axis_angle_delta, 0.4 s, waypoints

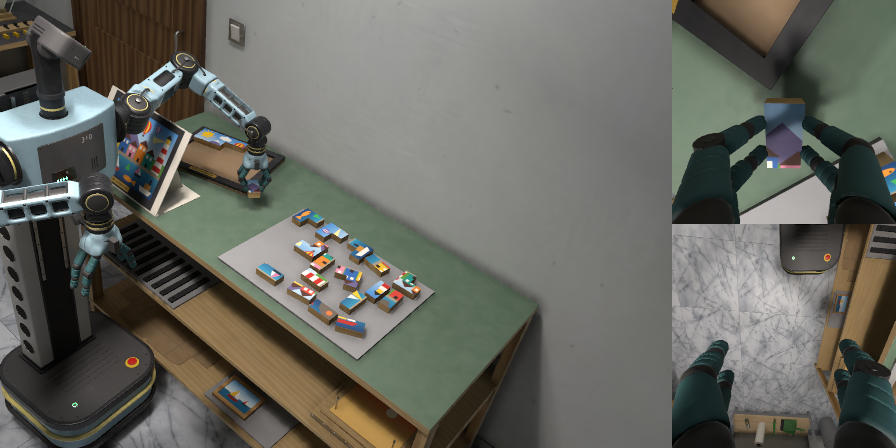R 461 -191 290, 0 0 -100, 0 100 0, 112, tips 19 -66 131, 19 66 131, -19 66 131, -19 -66 131. L 270 573 80, 1 0 -100, 69 72 0, 34, tips 18 26 131, 19 -25 131, -19 -25 131, -19 25 131. Base. Camera 1383 -855 1301, -38 71 -59, 82 56 15

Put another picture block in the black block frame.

right position: 0.0 0.0 0.0; rotation: -0.48 -0.88 -0.01 0.1
left position: -15.0 8.8 -0.2; rotation: 0.02 0.02 -1.00 19.0; gripper: 1.9; thumb: 0.0 -0.9 -0.2; index: 0.0 1.5 -0.4; middle: 0.0 1.5 -0.4; ring: 0.0 -1.5 -0.4
base: 0.0 0.0 0.0
